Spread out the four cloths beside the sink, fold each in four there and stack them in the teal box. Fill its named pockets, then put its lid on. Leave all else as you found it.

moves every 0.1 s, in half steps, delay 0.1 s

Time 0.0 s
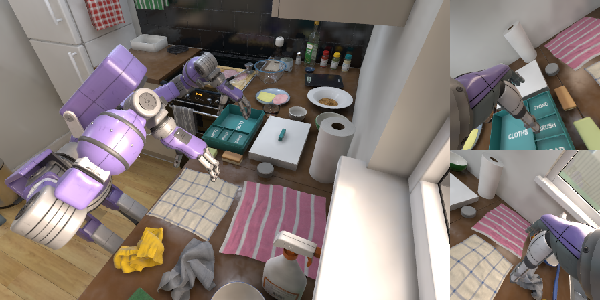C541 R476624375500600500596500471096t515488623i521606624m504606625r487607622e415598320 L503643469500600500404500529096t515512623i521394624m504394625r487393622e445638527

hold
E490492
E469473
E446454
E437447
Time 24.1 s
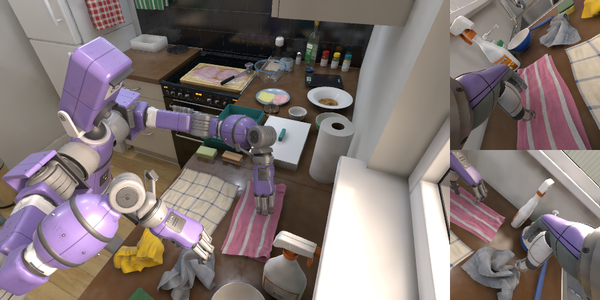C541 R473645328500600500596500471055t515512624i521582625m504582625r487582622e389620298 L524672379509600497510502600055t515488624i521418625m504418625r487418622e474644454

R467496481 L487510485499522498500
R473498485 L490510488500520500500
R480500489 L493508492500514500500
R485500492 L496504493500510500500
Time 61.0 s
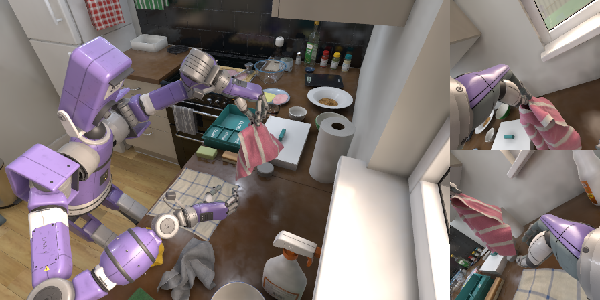C541 R495660384536521591593500463036t515521624i521572625m504572625r487573622e398657303 L520604401530595496405530511000t511456624i522451625m501447627r488453622e471607468

hold
hold
R507502504498494501500
R515502508496490501500
R524500512494486502500e532462503
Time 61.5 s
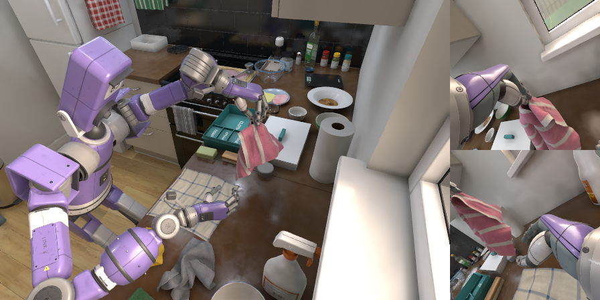C541 R496660385535522591593500464036t515521624i521572625m504572625r487573622e398656303 L520604401530595496405530511000t511456624i522451625m501447627r488453622e471607468

R530500516492482502500e543438506
R528498523492482502500e547428511
R520496525492486502500e542434515
R515498531492488502500e536448516
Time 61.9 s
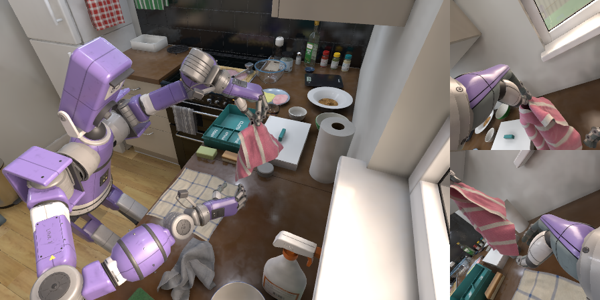C541 R501660388523526594597500476036t515521624i521572625m504572625r487573622e407644304 L520604401530595496405530511000t511456624i522451625m501447627r488453622e471607468

R512500532494490502500e535462521
R509500531496492501500
R506500527
R504500522498498501500
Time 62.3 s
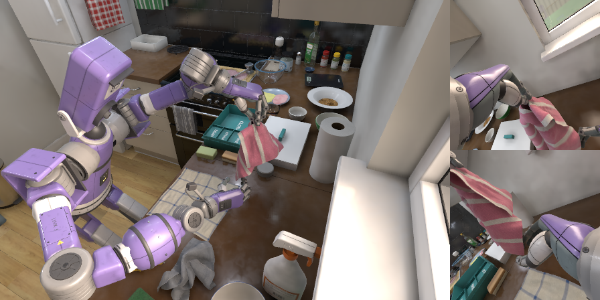C541 R503660395515530594599500484036t515521624i521572625m504572625r487573622e414635308 L520604401530595496405531511000t511456624i522451625m501447627r488453622e471607468

R502500514
R502500506
hold
hold
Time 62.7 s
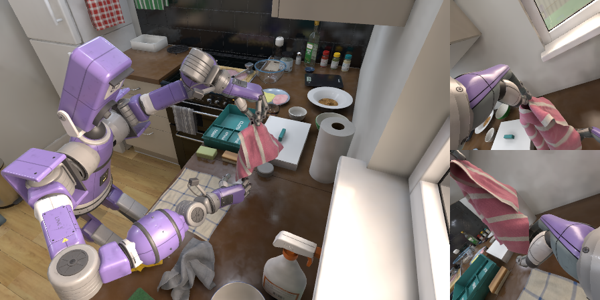C541 R504660398514531594599500485036t515521624i521572625m504572625r487573622e416636310 L520604401530595496405530511000t511456624i522451625m501447627r488453622e471607468

Rt500502500i500498500m500498500r500497500
Rt500505500i500496500m500495500r500495500
Ri500496500r500495500
Rt500504500i500496500m500495500r500495500
Rt500503500i500496500m500495500r500495500
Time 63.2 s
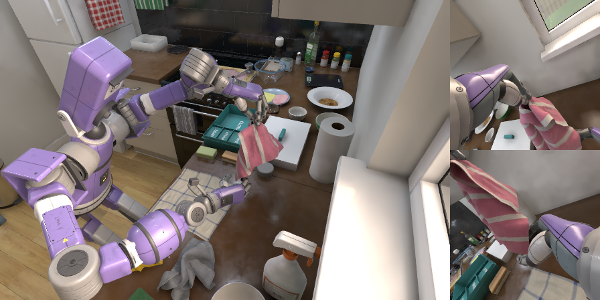C541 R504660398514531594599500485029t515525624i521569625m504568625r487569622e416636310 L520604401530595496405530511000t511456624i522451625m501447627r488453622e471607468

Rt500503500i500496500m500495500r500495500
Rt500504500i500496500m500495500r500495500
Rt500504500i500496500m500495500r500495500
Rt500504500i500496500m500495500r500494500
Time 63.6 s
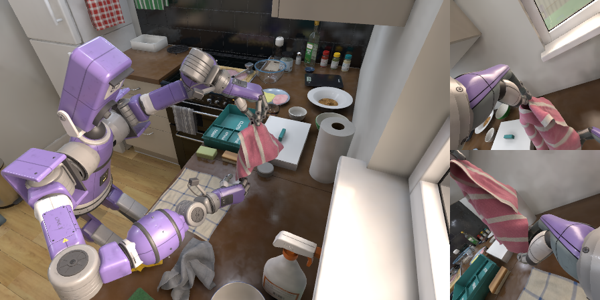C541 R504660398514531594599500485020t515529624i521564625m504562625r487563622e416636310 L520604401530595496405530511000t511456624i522451625m501447627r488453622e471607468

Rt500504500i500495500m500495500r500494500
Rt500504500i500495500m500495500r500494500
Rt500504500i500495500m500495500r500494500
Rt500504500i500495500m500495500
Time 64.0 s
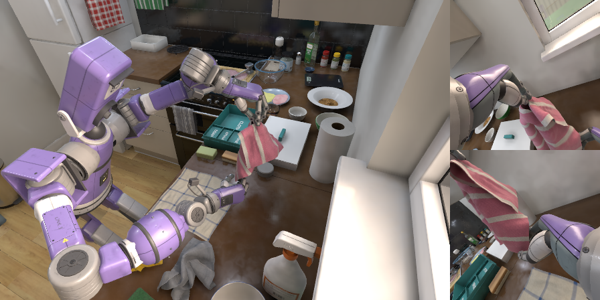C541 R504660398514531594599500485009t515534624i521559625m504556625r487556622e416636310 L520604401530595496405530511000t511456624i522451625m501447627r488453622e471607468

Rt500504500i500495500m500496500
Rt499504500i500495500
Rt499504500i500495500m500495500r500496500
Rt500505500i500494499r500495500
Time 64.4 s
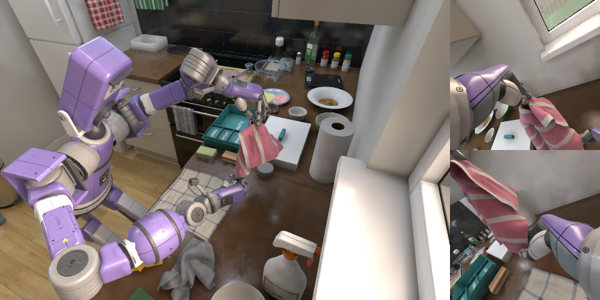C541 R504660398514531594599500485000t515537625i521553626m504551626r487551622e416636310 L520604401530595496405530511000t511456624i522451625m501447627r488453622e471607468

Rt500507499i500494498
Rt500511497i500493498m500496498
Rt502527489i498484493m501491495
Rt504539480i497477489m502487492
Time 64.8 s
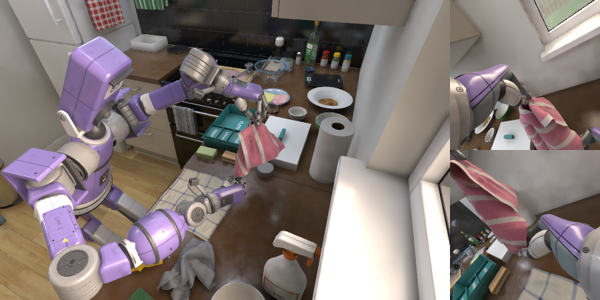C541 R504660398514531594599500485000t515536626i521552626m503550627r487547622e416636310 L520604401530595496405530511000t511456624i522451625m501447627r488453622e471607468

Rt505543476i496474487m502486492
hold
Rt505539478
hold
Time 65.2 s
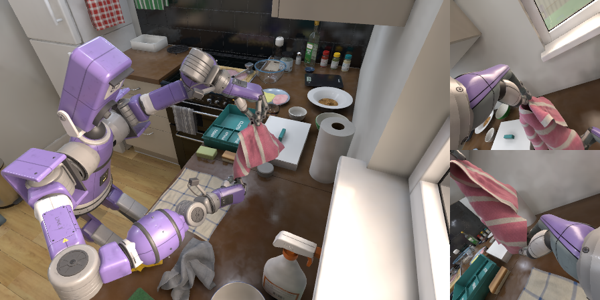C541 R504660398514531594599500485000t516541625i522551626m503547625r487547622e416636310 L520604401530595496405530511000t511456624i522451625m501447627r488453622e471607468

hold
hold
hold
hold
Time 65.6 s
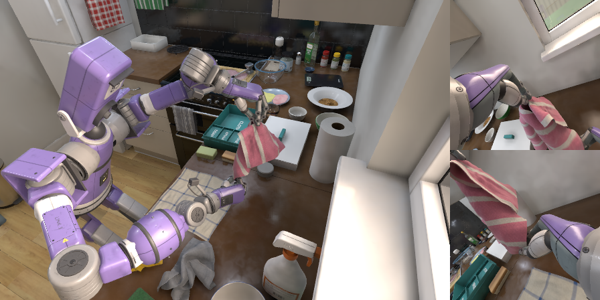C541 R504660398514531594599500485000t516541625i522551626m504547625r487547622e416636310 L520604401530595496405530511000t511456624i522451625m501447627r488453622e471607468

hold
hold
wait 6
Re498516499
hold
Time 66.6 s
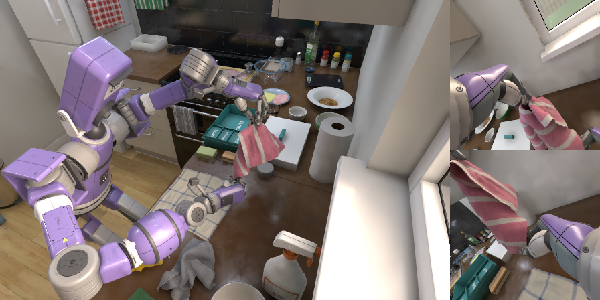C541 R504660398514531594599500485000t516541625i522551626m504547625r487547622e416636310 L520604401530595496405530511000t511456624i522451625m501447627r488453622e471607468

R500500500t505539478e496532499
Re494544500
Re494550502
Re495552506
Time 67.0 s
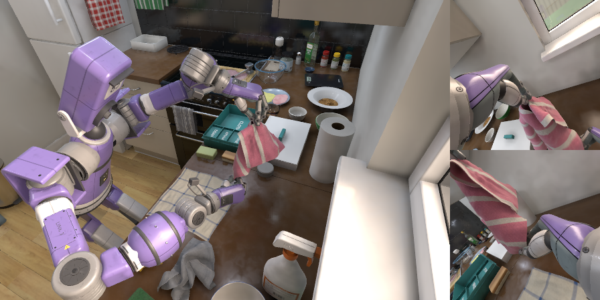C541 R504660398514531594599500485000t516541625i522551626m504547625r487547622e415643310 L520604401530595496405530511000t511456624i522451625m501447627r488453622e471607468

Re494554508
Re495554512
R500500500e495552512
R499498490e493530504 L501504504498500501500
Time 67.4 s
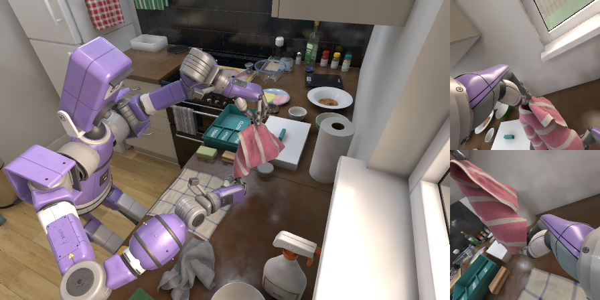C541 R504660398514531594599500485000t516541625i522551626m504547625r487547622e414654311 L520604401530595496405530511000t511456624i522451625m501447627r488453622e471607468

R496492478498500499500 L502506508494502502500
R494484464496502499500 L503510511489506505500
R491480455496502501500 L504516513486508508500
R490474447494502502500 L505518515484508509500e503522537
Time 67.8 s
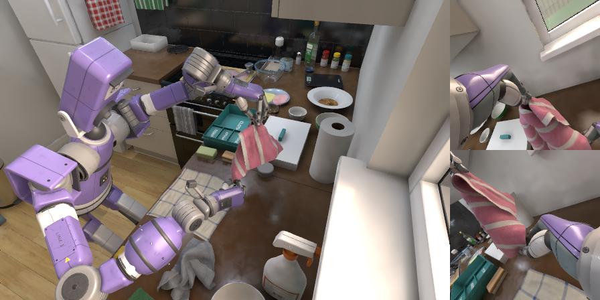C541 R503658392515533593599500484000t516541625i522551626m504547625r487546622e412656310 L520606403527596490405529512000t511456624i522452625m501447627r488453622e471610471

R490468440492500502500 L505520515480510510500
R491464442492500500500 L504520513481510512500
R494462443492502500500 L506520513481508512500
R495460447492502502500 L505520509480508510500
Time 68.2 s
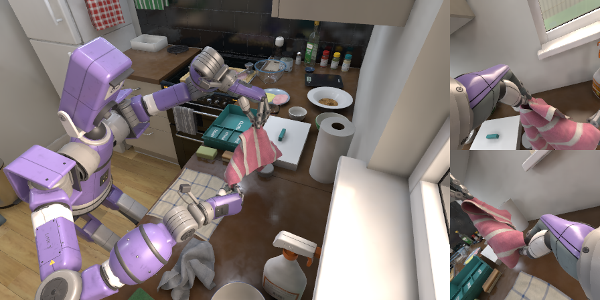C541 R501650379516539591599500483000t516541625i522551626m504547625r487546622e405650304 L521611405517595473404522515000t511456624i522452625m501447627r488453622e472617480

R496456451492502502500 L504520507478508511500
R496456459492502500500 L502518506481508512500
R497456463492502500500 L504518505483508511500
R499448463490502503500 L502520501480508510500
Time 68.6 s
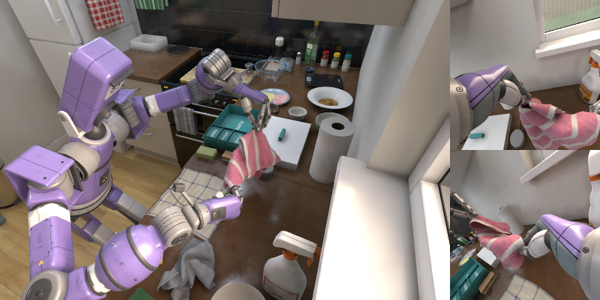C541 R500642370517544588598500482000t516541625i522551626m504547625r487546622e403646302 L521614406509591460403517518000t511456624i521452625m501447627r488453622e472622484

R499444463490504503500 L501518498480508510500
R500438465490504501500 L499516496481508512500
R500436466490502501500 L498516494483508511500
R502434472490502503500 L500518492482506510500m505516491
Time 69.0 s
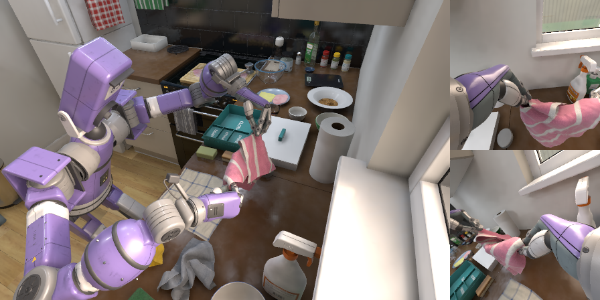C541 R500630362518550585598500479000t516541625i522551626m504547625r487546622e403639302 L521618405499585447403512522000t511456624i521452625m501447627r488453622e472629487

R504434478489504503500e512452507 L499518490482506510500
R505432482489504503500 L499516490480506510500
R506432486489504503500 L497516489480506510500
R507436496490504501500 L496516487481504512500
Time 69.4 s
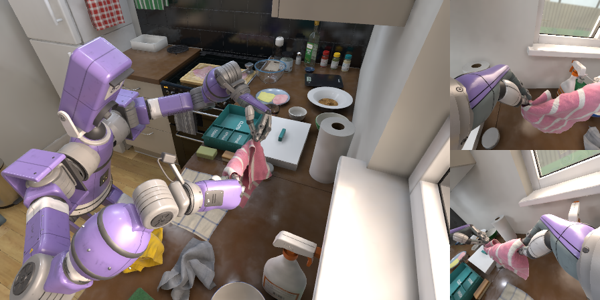C541 R501616357519557580597500477000t516541625i522551626m504547625r487546622e406630303 L520621402490576436403508525000t511456624i521452625m501447627r488453622e472635489

R509436502490504501500 L497516482481504512500
R509434508489504503500 L496516478480504510500
R510436514489504503500 L493516475480504510500e498528499
R511438517490504501500 L491516471480504510500e498524499
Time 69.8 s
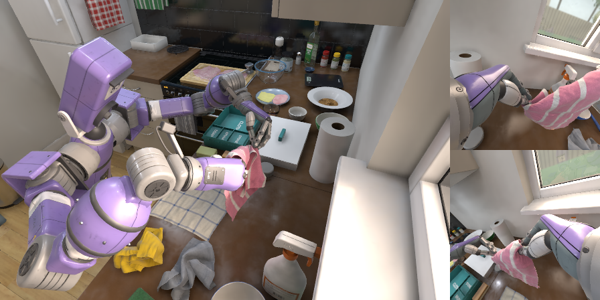C541 R503602357519564574597500474000t516541625i522551626m504546625r487546622e412620308 L519624398482565426404504527000t511455624i521452625m501447627r488453622e472641489

R510444520490504503500 L491514471480502510500
R510450520490504503500 L492512473484502509500
R510458518492504500500 L494508479488502508500
R506472513 L497506484489500505500
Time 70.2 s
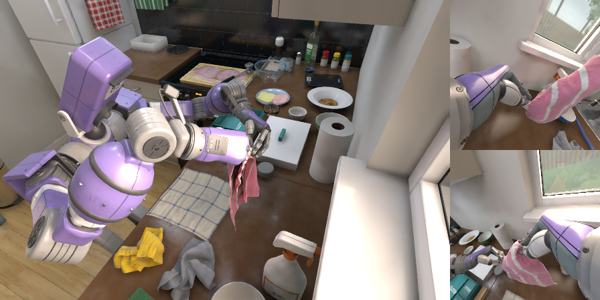C541 R505590361520569569596500472000t516541625i522551626m504546625r487546622e417609316 L517626392476554419404501529000t511455624i521452625m501447627r488453622e471647488

R503482510498502501500 L498506488493500504500
R502490506498500501500
hold
hold
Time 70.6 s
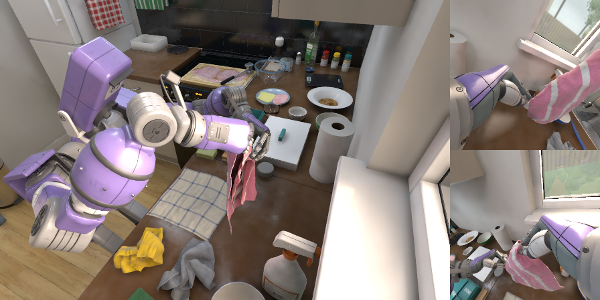C541 R506587363521571568596500471000t516541625i522551626m504546625r487546622e419605320 L517627390475550417404500529000t511455624i521452625m501447627r488453622e471649487

R500500500
hold
hold
hold
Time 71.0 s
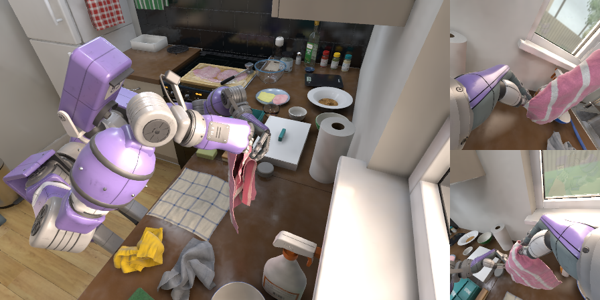C541 R506587363521571568596500471000t516541625i522551626m504546625r487546622e419605320 L517627390475550417404500529000t511455624i521452625m501447627r488453622e471649487

hold
hold
hold
hold
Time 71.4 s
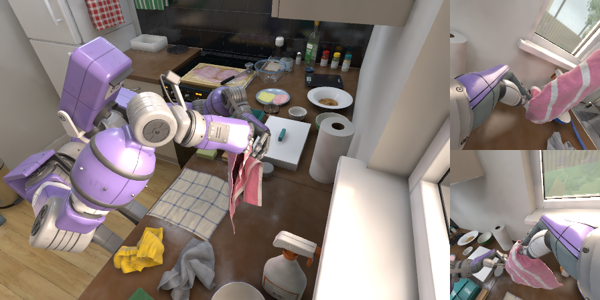C541 R506587363521571568596500471000t516541625i522551626m504546625r487546622e419605320 L517627390475550417404500529000t511455624i521452625m501447627r488453622e471649487

hold
hold
hold
hold
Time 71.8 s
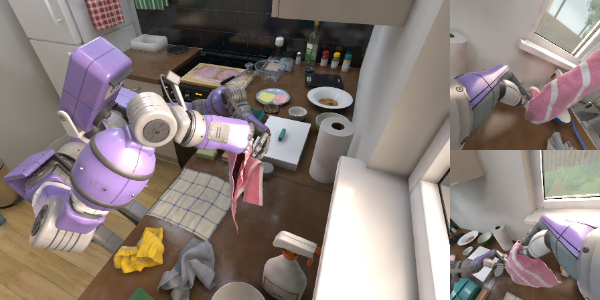C541 R506587363521571568596500471000t516541625i522551626m504546625r487546622e419605320 L517627390475550417404500529000t511455624i521452625m501447627r488453622e471649487

hold
hold
hold
hold
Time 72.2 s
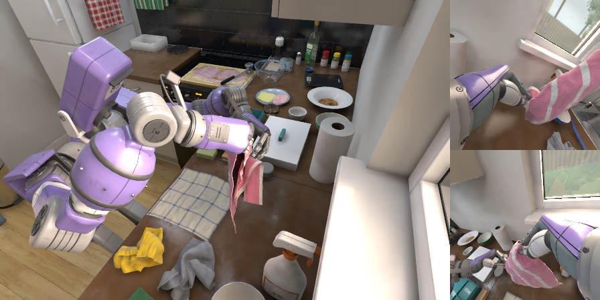C541 R506587363521571568596500471000t516541625i522551626m504546625r487546622e419605320 L517627390475550417404500529000t511455624i521452625m501447627r488453622e471649487

hold
hold
hold
hold
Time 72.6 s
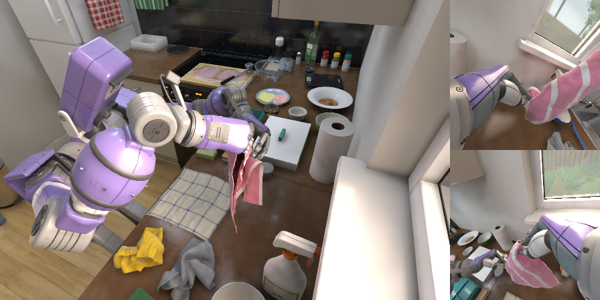C541 R506587363521571568596500471000t516541625i522551626m504546625r487546622e419605320 L517627390475550417404500529000t511455624i521452625m501447627r488453622e471649487

Lt509463479i497522488r500499500
Lt507476488i498511494m504508494r499493501
Lt505503498i500489501m503492497r499484501
Lt504523500i500478501m502484498r499473502
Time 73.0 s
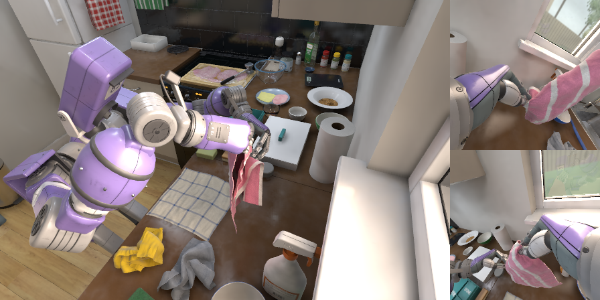C541 R506587363521571568596500471000t516541625i522551626m504546625r487546622e419605320 L517627390475550417404500529000t510455624i520451625m502445627r487449622e471649487

Lt506528501i501474500m502481499r500482500
Lt504526501i501479499m501485500r501492499
Lt501510501i500492500m501493500r501496498
Lt500502500i500499500
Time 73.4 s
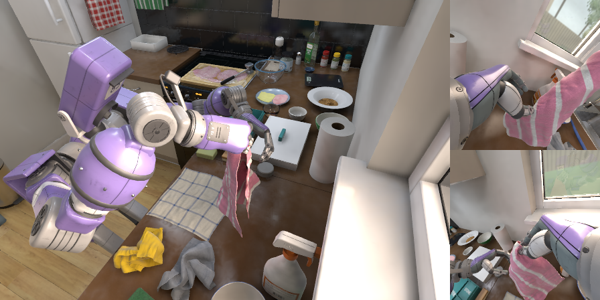C541 R506587363521571568596500471000t516541625i522551626m504546625r487546622e419605320 L517627390475550417404500529042t516482624i521425625m504425625r487429622e471649487

Lt499498500m500501500
hold
hold
hold
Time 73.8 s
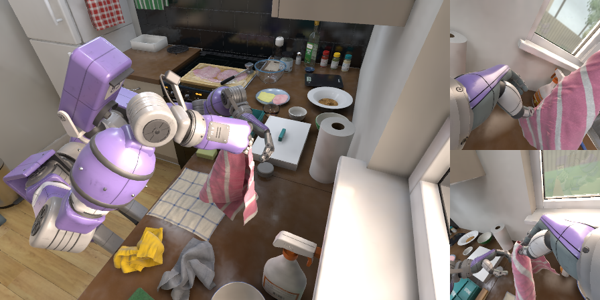C541 R506587363521571568596500471000t516541625i522551626m504546625r487546622e419605320 L517627390475550417404500529040t515481624i521425625m504426625r487426621e471649487

hold
L500498506
L502494514
L502492522
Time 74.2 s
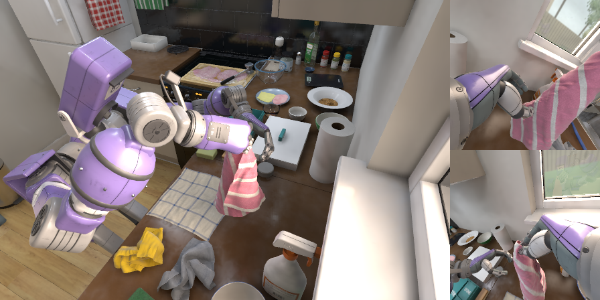C541 R506587363521571568596500471000t516541625i522551626m504546625r487546622e419605320 L517627390475550417404500529040t515481624i521425625m504426625r487426621e471649487

L502490529
L500492535
L499494540
L497498540
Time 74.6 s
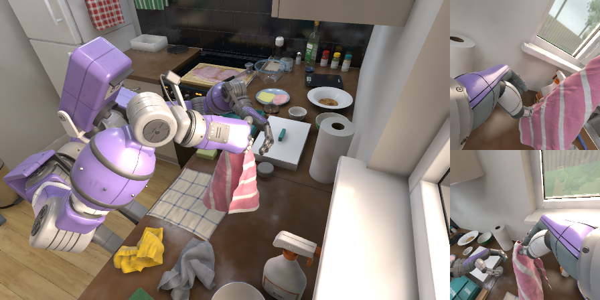C541 R506587363521571568596500471000t516541625i522551626m504546625r487546622e419605320 L517625397475550417404500528040t515481624i521425625m504426625r487426621e470649491

L497502539
L492504538
L491508538498500501500
L486510536
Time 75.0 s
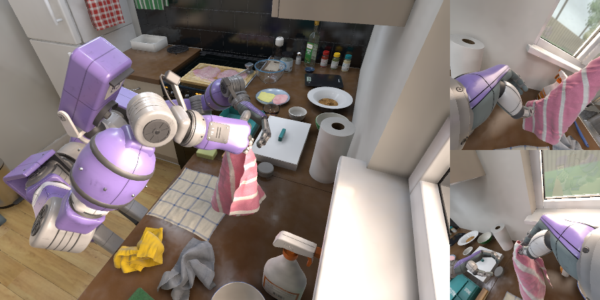C541 R506587363521571568596500471000t516541625i522551626m504546625r487546622e419605320 L516626406475550417404500528040t515481624i521425625m504426625r487426621e467649497

L486514536498500501500
L483518534498500501500
L483520532
L483518526498502501500
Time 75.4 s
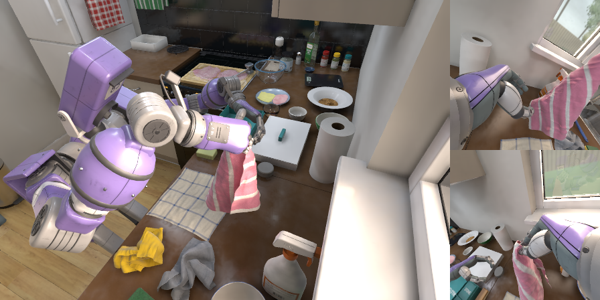C541 R506587363521571568596500471000t516541625i522551626m504546625r487546622e419605320 L512629413475548416404500528040t515481624i521425625m504426625r487426621e462652505

L485516521
L490512516498500501500
L493508511498500501500
hold
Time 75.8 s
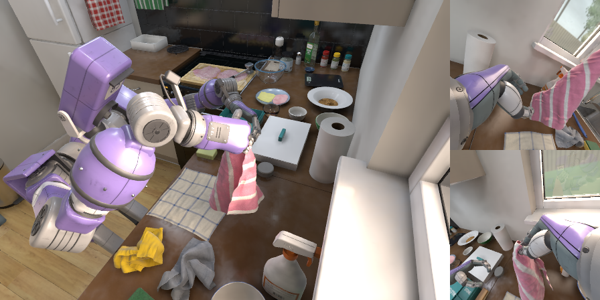C541 R506587363521571568596500471000t516541625i522551626m504546625r487546622e419605320 L510632418475547415404500528040t515481624i521425625m504426625r487426621e458654511

hold
hold
hold
hold
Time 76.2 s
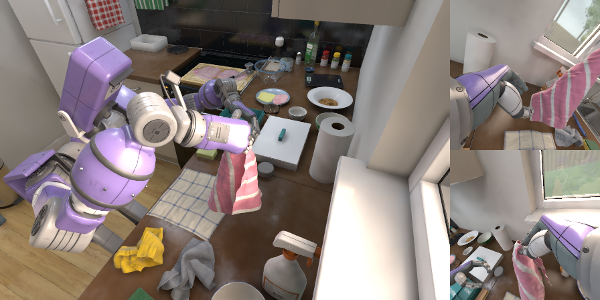C541 R506587363521571568596500471000t516541625i522551626m504546625r487546622e419605320 L509632418475547415404500529040t515481624i521425625m504426625r487426621e457655511

hold
hold
hold
hold
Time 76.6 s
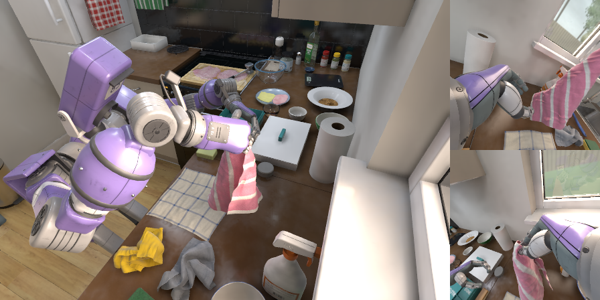C541 R506587363521571568596500471000t516541625i522551626m504546625r487546622e419605320 L509632418475547415404500529040t515481624i521425625m504426625r487426621e457655511

hold
hold
hold
hold
